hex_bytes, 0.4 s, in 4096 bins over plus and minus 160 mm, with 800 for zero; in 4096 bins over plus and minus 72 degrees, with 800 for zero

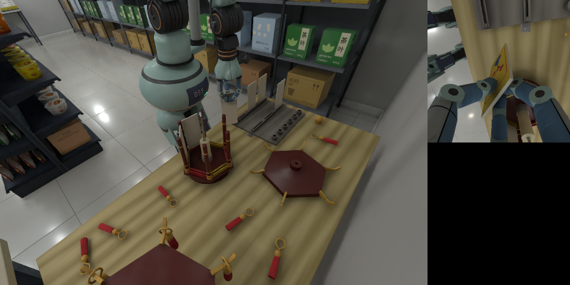R 27 384 636, 0 100 2, 16 2 -99, 1, tips 0 -10 146, 6 4 146, -6 4 146. Base. Camera 562, -5 69 72, 100 8 0

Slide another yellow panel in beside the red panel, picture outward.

57BAED77081980FAEAFFF800800800800800800800800800800800800
